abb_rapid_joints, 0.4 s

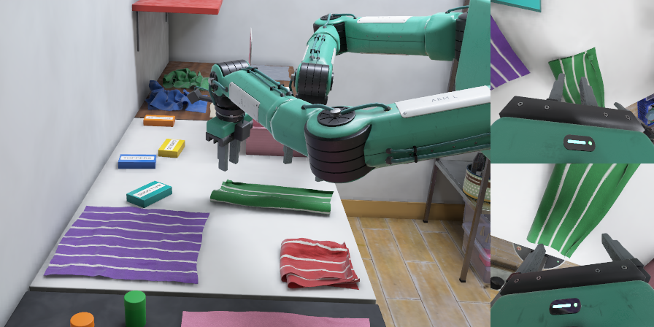R joints 82 43 -96 121 77 -82 46, 470 -144 76, 3 2 -100, 56 -83 0, 110. L joints 76 3 -79 69 77 -83 28, 645 -114 94, 1 -20 -98, -58 -80 16, 29. Torso joints 618. Base. Camera 612 1064 570, 0 -93 -38, -100 -1 4
T_ROB_R: MoveAbsJ [81.6,42.6,-95.5,121.4,77.2,-82.1,46.1], vmax, fine, tool0;
T_ROB_R: g_MoveTo 110.0;
T_ROB_L: MoveAbsJ [75.5,3.3,-79.2,69.1,77.5,-82.9,28.4], vmax, fine, tool0;
T_ROB_L: g_MoveTo 29.1;
Set_torso [617.6];
Set_base [0.0,0.0,0.0];

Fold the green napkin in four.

T_ROB_R: MoveAbsJ [80.9,41.1,-96.0,124.0,75.3,-86.6,67.0], vmax, fine, tool0;
T_ROB_L: MoveAbsJ [74.9,-0.7,-79.6,65.4,75.3,-83.3,41.1], vmax, fine, tool0;
